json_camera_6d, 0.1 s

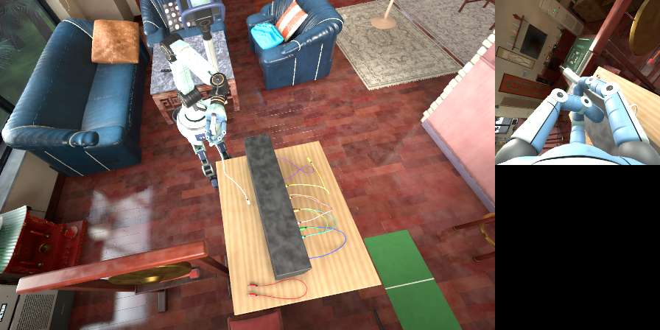R -139 -102 892, -8 97 -23, 3 23 97, 13, tips 0 28 99, 7 5 146, -6 5 146. Base. Camera 1254, -9 -51 -86
{"arm": {"position": [-0.139, -0.102, 0.892], "rotation": [-0.996, -0.073, 0.045, 0.026, 0.234, 0.972], "gripper": 0.013, "thumb": [0.000, 0.028, 0.099], "index": [0.007, 0.005, 0.146], "middle": [-0.006, 0.005, 0.146]}, "base": [0.000, 0.000, 0.000]}

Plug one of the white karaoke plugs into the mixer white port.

{"arm": {"position": [-0.155, -0.124, 0.877], "rotation": [-0.993, -0.101, 0.068, 0.036, 0.290, 0.957], "gripper": 0.014, "thumb": [0.000, 0.028, 0.099], "index": [-0.008, 0.004, 0.138], "middle": [0.008, 0.004, 0.139]}, "base": [0.000, 0.000, 0.000]}
